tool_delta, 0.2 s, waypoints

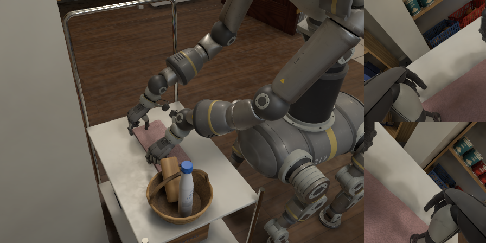R -152 889 1006, 2 100 7, -88 5 -48, 32, tips 12 9 104, 13 70 105, 5 36 63, -8 33 55, -18 33 50. L -71 888 856, -4 98 17, 88 -5 48, 32, tips 13 -9 104, 13 -70 105, 5 -37 62, -8 -34 56, -17 -33 50. Camera 1366, 1 64 77, 100 -2 0

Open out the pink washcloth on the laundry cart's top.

R502500515500500500498t500502500i500498500m500500500r500500500l500500500 L498500516500500500498t500498500i500502500r500500500l499500499
